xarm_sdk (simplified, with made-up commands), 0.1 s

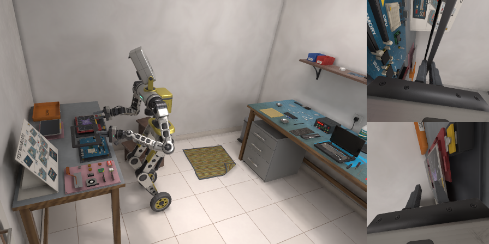R 434 -177 78, 96 -23 -18, -18 1 -98, 34. L 475 172 118, 92 -40 0, 0 0 100, 9. Base. Camera 706 1694 1050, -45 -76 -47, -88 46 10
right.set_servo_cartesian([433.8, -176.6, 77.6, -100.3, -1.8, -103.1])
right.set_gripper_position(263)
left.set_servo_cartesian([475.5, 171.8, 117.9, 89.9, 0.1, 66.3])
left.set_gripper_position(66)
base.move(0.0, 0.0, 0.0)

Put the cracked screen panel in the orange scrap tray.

right.set_servo_cartesian([419.6, -147.2, 68.9, -100.0, -2.2, -106.0])
left.set_servo_cartesian([475.7, 174.8, 117.6, 89.8, 0.1, 66.5])
left.set_gripper_position(2)
